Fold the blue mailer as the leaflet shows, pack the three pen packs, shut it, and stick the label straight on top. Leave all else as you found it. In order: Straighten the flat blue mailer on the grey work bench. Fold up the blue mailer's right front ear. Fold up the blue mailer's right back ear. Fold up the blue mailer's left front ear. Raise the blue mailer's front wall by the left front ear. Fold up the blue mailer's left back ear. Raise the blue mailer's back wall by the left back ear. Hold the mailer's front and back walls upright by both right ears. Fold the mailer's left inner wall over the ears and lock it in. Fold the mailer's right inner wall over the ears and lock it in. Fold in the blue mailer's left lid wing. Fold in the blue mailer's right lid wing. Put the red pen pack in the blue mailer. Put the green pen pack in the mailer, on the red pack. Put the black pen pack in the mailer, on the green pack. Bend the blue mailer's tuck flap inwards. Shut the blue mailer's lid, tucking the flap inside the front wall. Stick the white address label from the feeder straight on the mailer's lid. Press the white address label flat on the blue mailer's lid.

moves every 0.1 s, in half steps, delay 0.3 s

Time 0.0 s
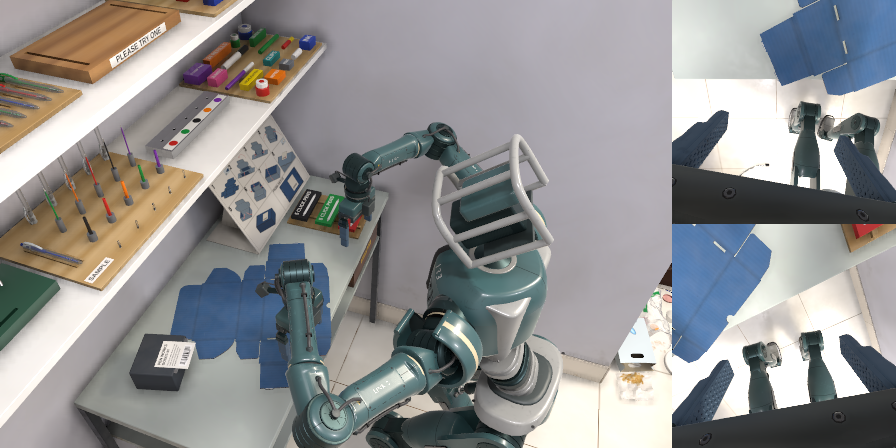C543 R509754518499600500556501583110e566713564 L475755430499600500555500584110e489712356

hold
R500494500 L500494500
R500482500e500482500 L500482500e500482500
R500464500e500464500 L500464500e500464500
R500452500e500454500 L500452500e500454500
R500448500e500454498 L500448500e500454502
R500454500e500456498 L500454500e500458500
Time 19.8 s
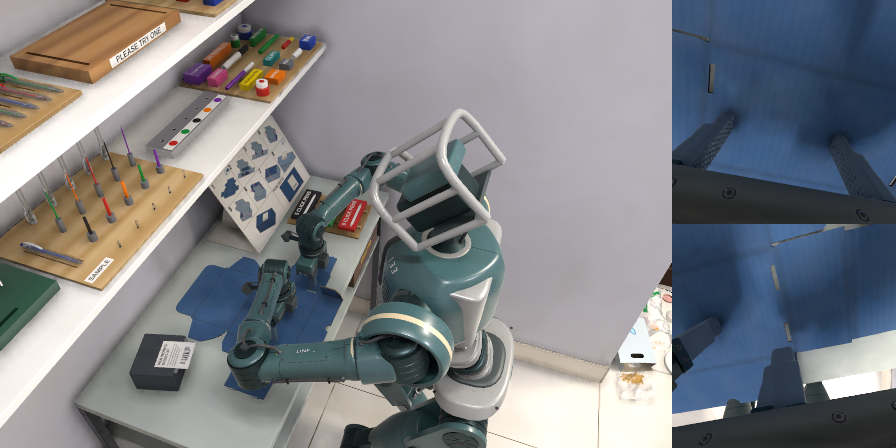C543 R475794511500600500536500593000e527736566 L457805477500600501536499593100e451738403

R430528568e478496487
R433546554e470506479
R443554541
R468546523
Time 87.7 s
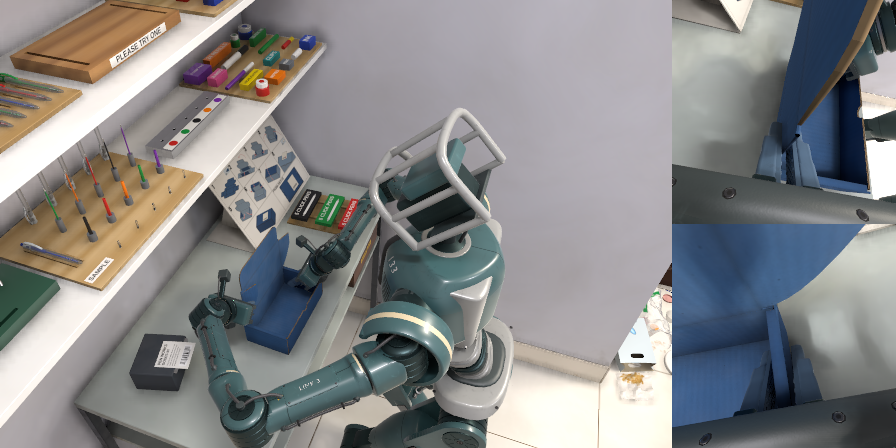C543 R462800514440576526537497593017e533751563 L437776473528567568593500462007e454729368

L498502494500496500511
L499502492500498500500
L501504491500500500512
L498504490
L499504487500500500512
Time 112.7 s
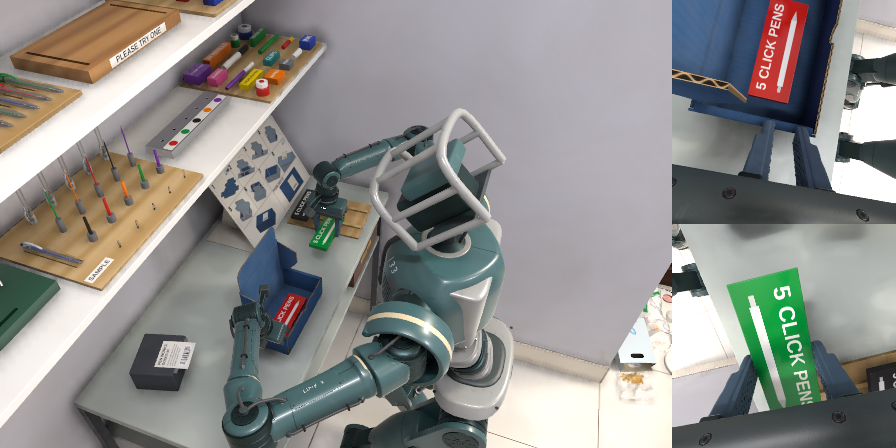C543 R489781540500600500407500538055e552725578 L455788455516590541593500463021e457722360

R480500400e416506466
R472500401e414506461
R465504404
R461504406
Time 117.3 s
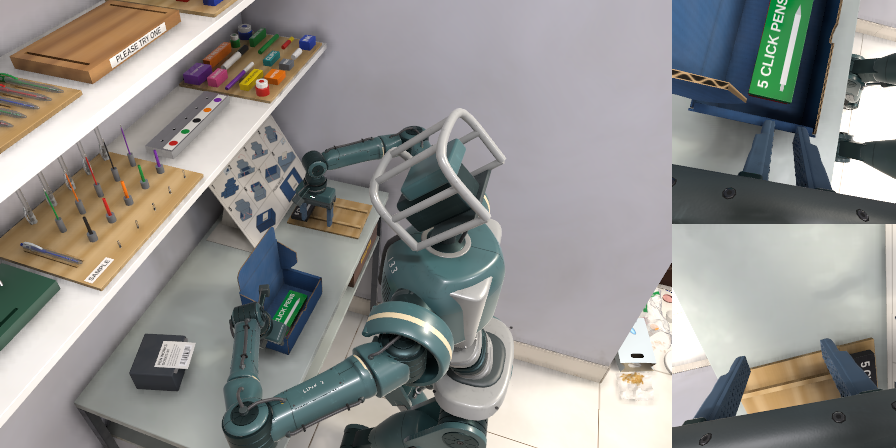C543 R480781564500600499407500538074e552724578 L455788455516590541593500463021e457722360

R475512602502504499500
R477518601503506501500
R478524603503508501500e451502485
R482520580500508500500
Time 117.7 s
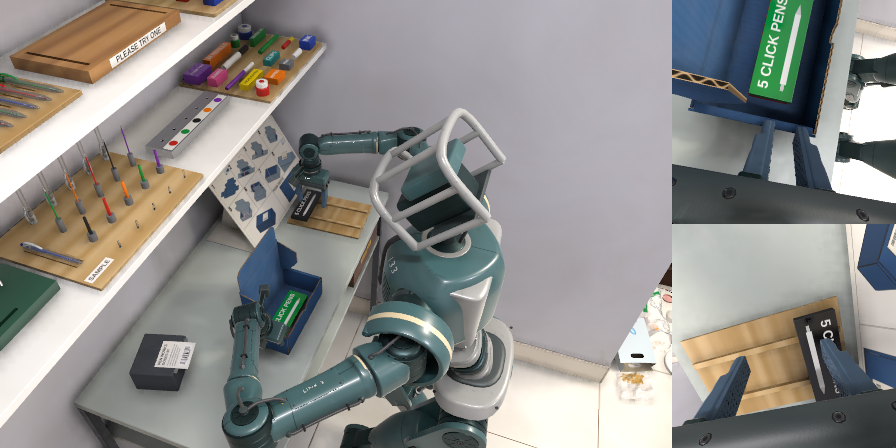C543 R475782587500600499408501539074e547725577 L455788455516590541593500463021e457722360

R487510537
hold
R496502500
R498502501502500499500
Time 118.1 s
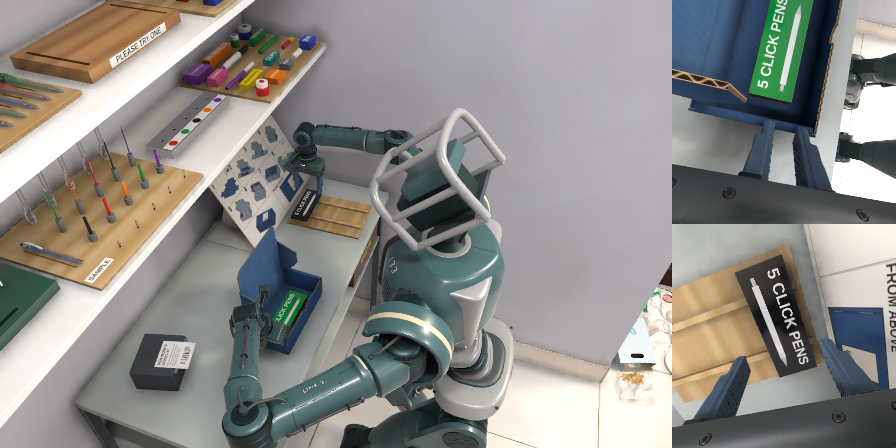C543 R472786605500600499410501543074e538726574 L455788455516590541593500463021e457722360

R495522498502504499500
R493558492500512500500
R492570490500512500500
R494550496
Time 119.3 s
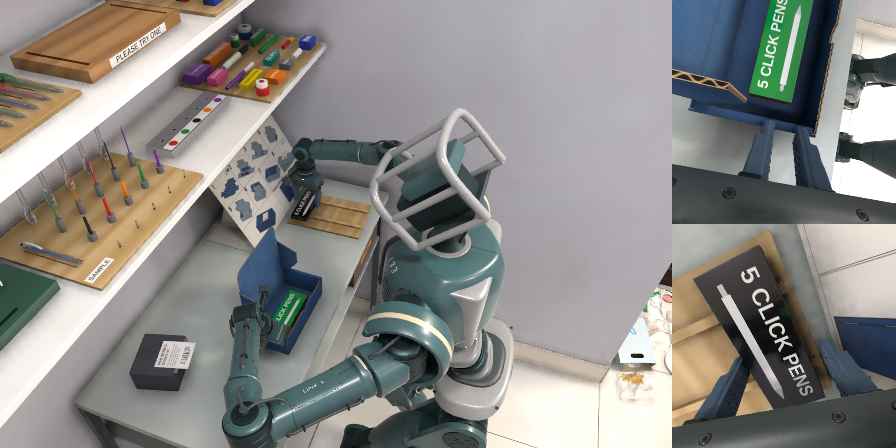C543 R471800604500600500413500549074e536732572 L455788455516590541593500463021e457722360

hold
hold
hold
R499458503
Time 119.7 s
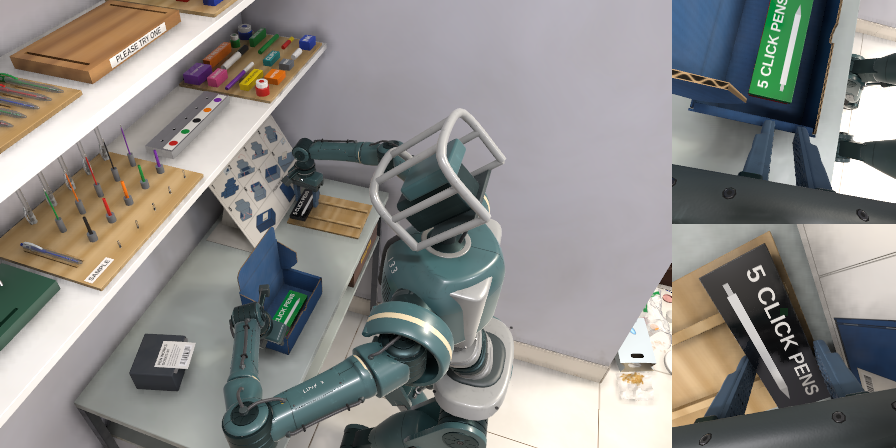C543 R471801604500600500413500549059e536732572 L455788455516590541593500463021e457722360

R499422503
R498438501
R497482499
hold
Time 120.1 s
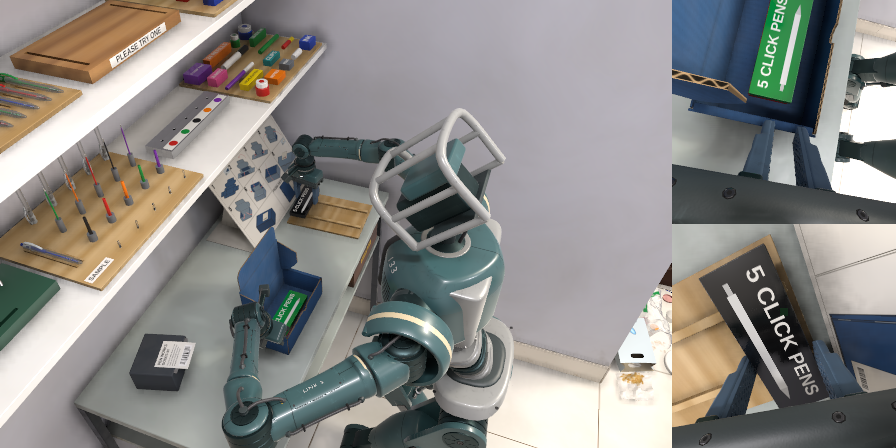C543 R471790604499600500413499550059e538729573 L455788455516590541593501463021e457722360

R498502501
R500498494500498500500
R506484459500492500500e528488512
R514470421500484500500e548482520
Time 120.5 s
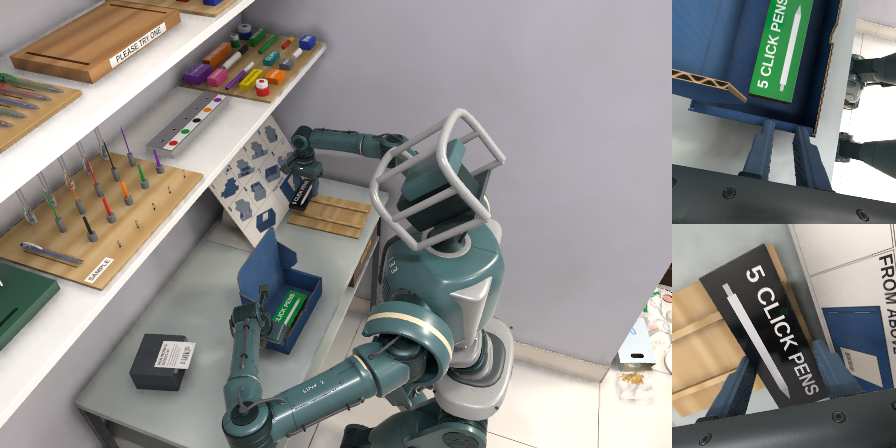C543 R471789604500600500413500550059e538728573 L455788455516590541593500463021e457722360

R521468400500484500500e550482519
R522474397497486499500
R522484392
R522492391497496499500
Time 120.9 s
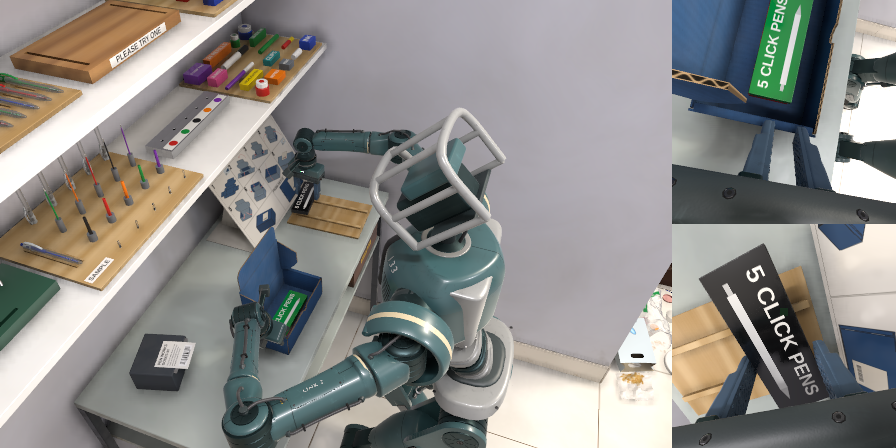C543 R474783587499600501409499541059e546725577 L455788455516590541593500463021e457722360

R522498391
R522498391
R522498391
R520500391e486500497
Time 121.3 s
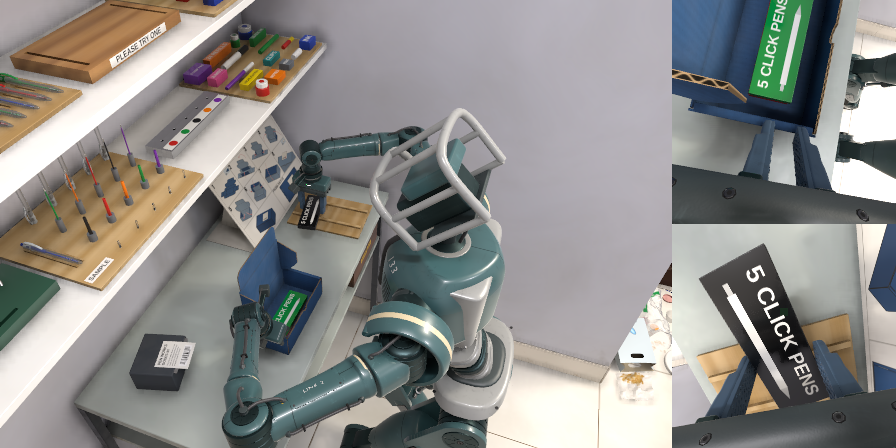C543 R478782567499600500407499538059e551724578 L455788455516590541593500463021e457722360

R522500391e476498494
R522498391e469500493
R520500391
R513500390
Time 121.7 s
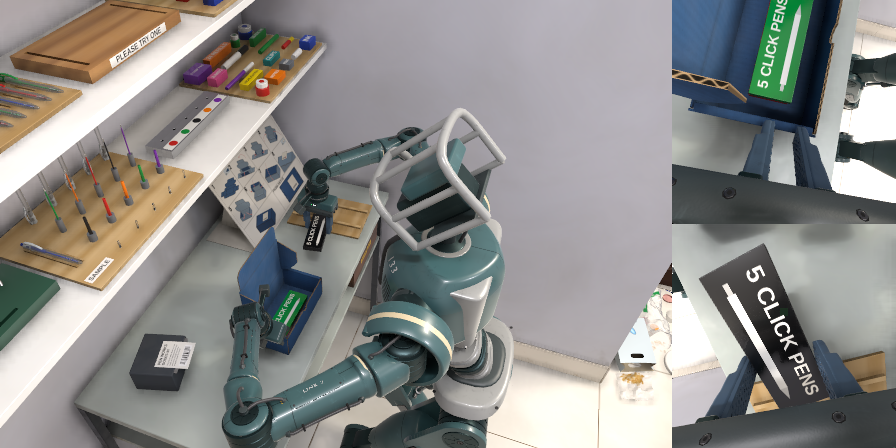C543 R484781541500600500407500538059e549725577 L455788455516590541593500463021e457722360

R498502391
R486502392
R472502395
R460504398
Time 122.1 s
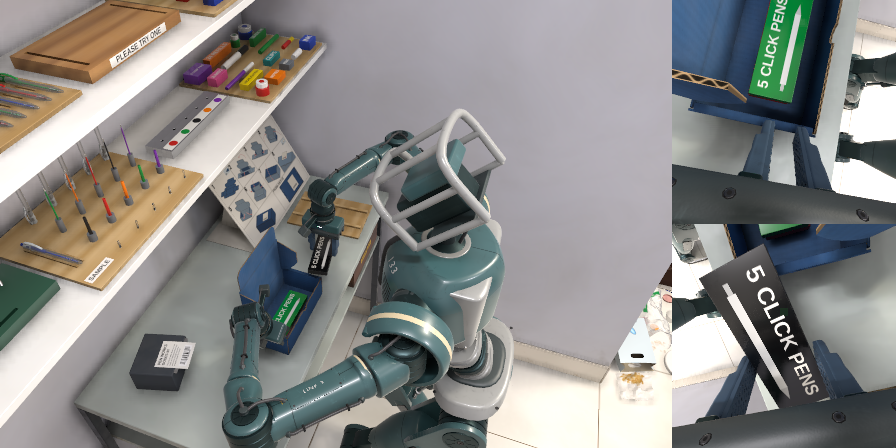C543 R486781520500600500407500538059e537726573 L455788455516590541593500463021e457722360

R454504400e412504434
R449506402e418504427
R431508422e429502427
R419520446
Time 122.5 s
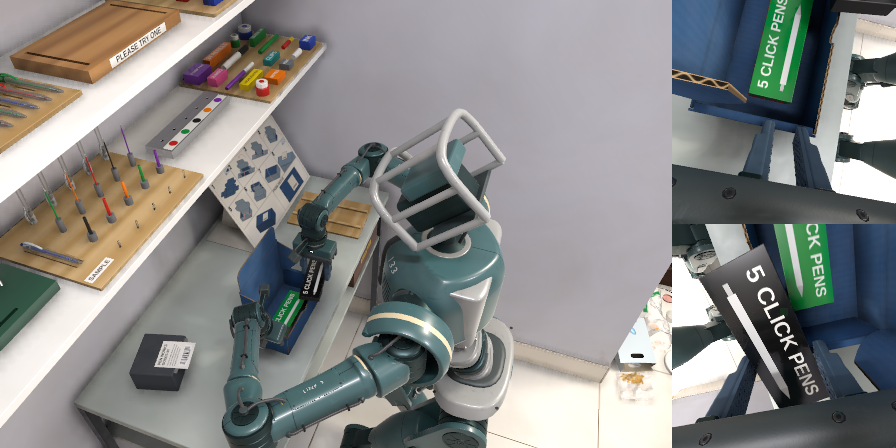C543 R478782498500600500407500538059e517729560 L455788455516590541593500463021e457722360

R429546472
R451572491
R477562501
R491536504
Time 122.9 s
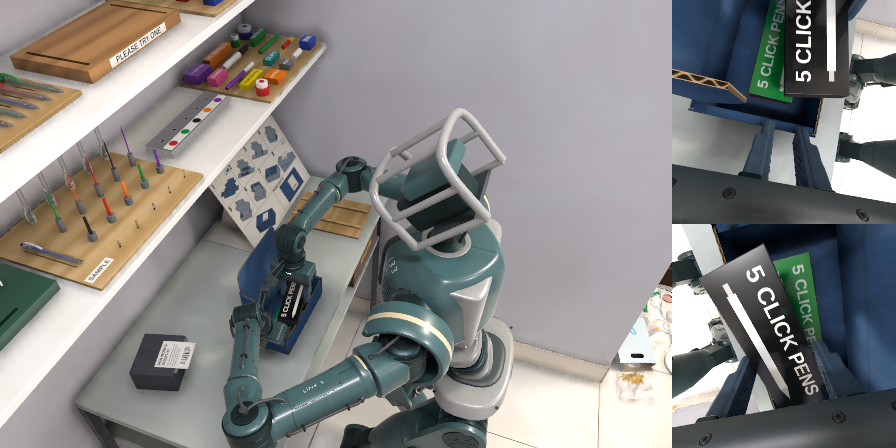C543 R462788485500600500407500538059e504731546 L455788455516590541593500463021e457722360

R497520503
R499516503
R499510503
hold
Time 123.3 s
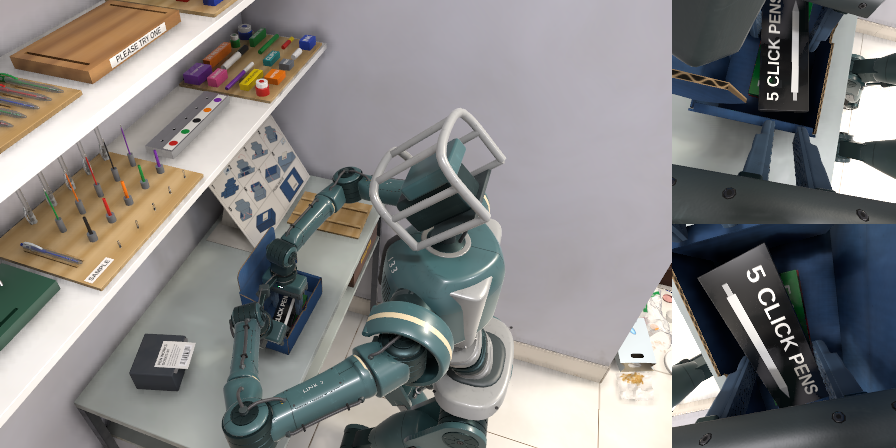C543 R460796485500600500407500538059e504736544 L455788455516590541593500463021e457722360

R498502501
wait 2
R498498501
R499496503
R500496506500506500500
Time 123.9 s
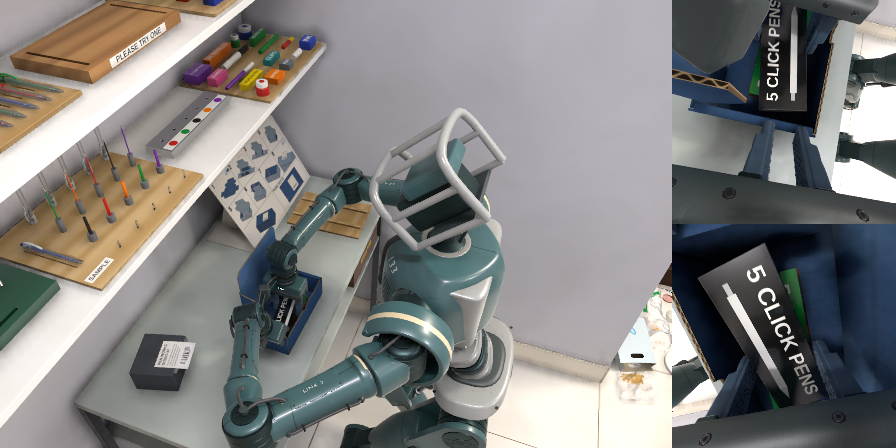C543 R460797485500600500407500538059e504736544 L455788455516590541593500463021e457722360

R504500509500514500500
R504502511500516500500
R502502512499516498500
R502502512499516498500
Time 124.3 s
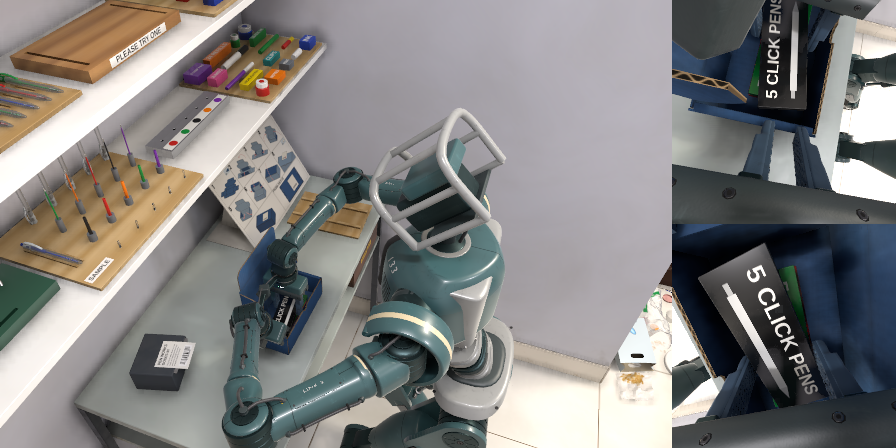C543 R461796486500600500409500542059e505736545 L455788455516590541593500463021e457722360

R504502511500516500500
R502504506500510500500
R499506503
R498506501
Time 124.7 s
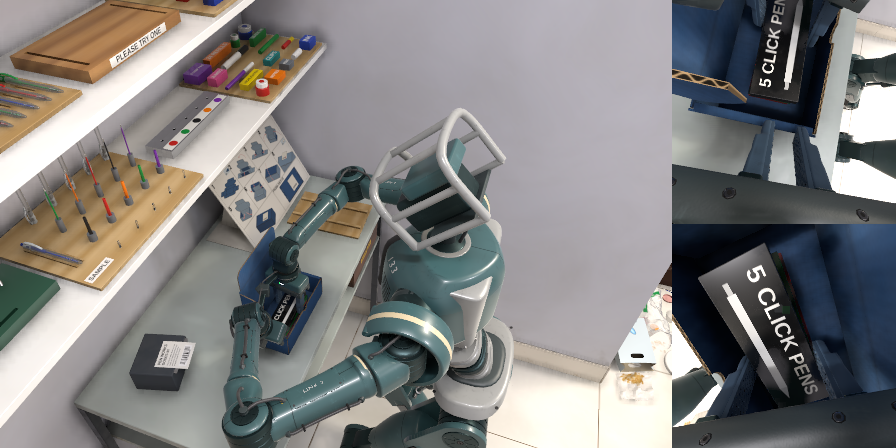C543 R462796489500600500416500553059e507736547 L455788455516590541593500463021e457722360

R498504501
hold
hold
R498502501500500500510
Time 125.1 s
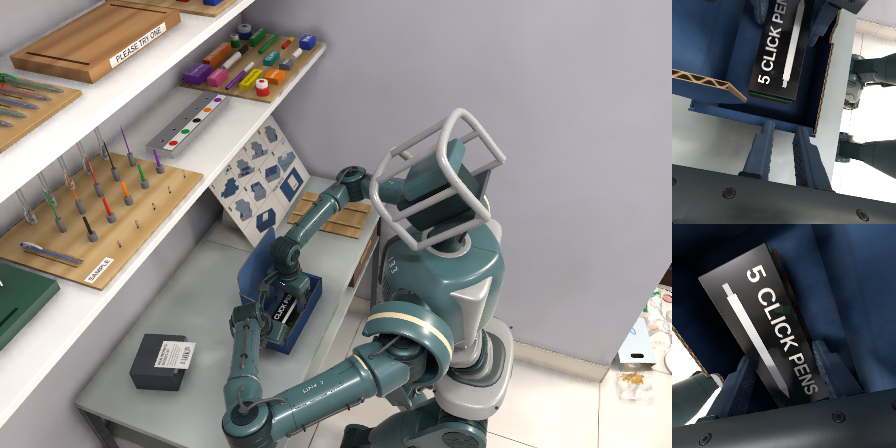C543 R462797489500600500416500554059e507737547 L455788455516590541593500463021e457722360

R498502501500500500506
hold
hold
R497480497500492500500
R495444491500478500500
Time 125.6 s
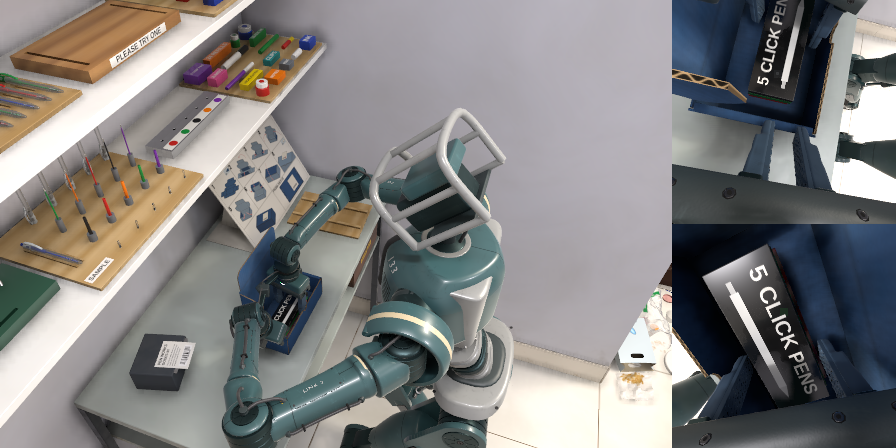C543 R462797489500600500416500554065e507737547 L455788455516590541593500463021e457722360

R498416484502472506540e487450499
R508406476507478512540e486442497
R513404473511488522540e487440494
R510400477512496530536
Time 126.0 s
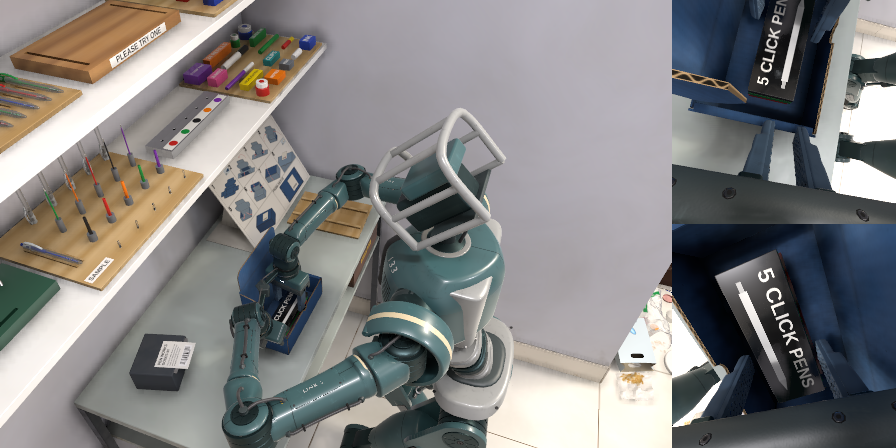C543 R462789487499600500411499545065e505731547 L455788455516590541593500463021e457722360

R503400486513500534500
R493402494513500534500
R474408506514500531500
R452416519511500523500
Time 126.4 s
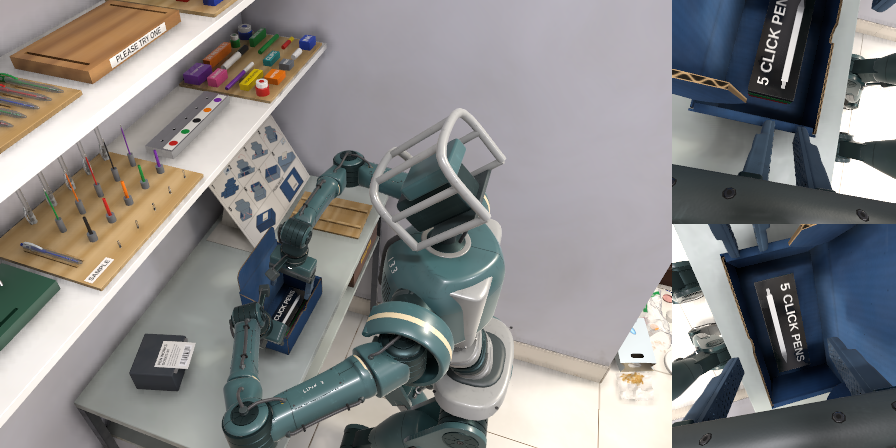C543 R464767482480598508410479537097e503718546 L455788455516590541593500463021e457722360

R429448528503500507500
R414492533496500489500
R414528533490500474500
R425548529487500466500
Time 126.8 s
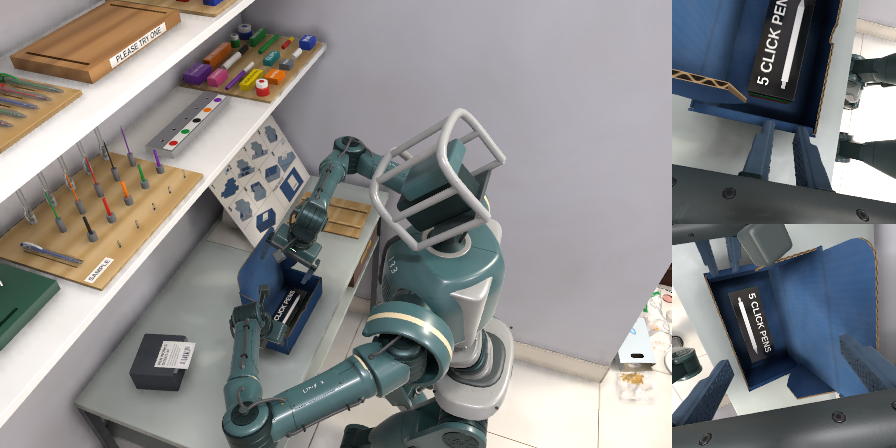C543 R455747485462591516416458534110e503708545 L455788455516590541593501463021e457722360

R435558525486500465500
R439560524486500465500
R453548518487500473500
R478526509
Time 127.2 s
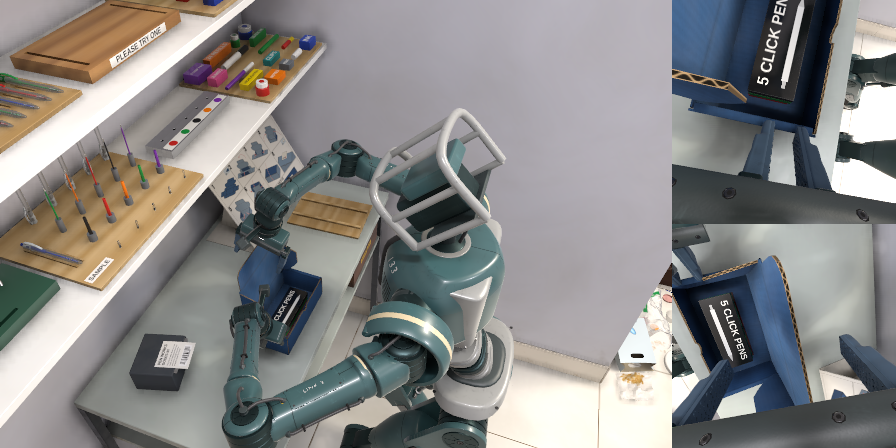C543 R441753491480598509410478537110e499714540 L455788455516590541593500463021e457722360

hold
hold
R515510494499500498500
R532518488e510506520
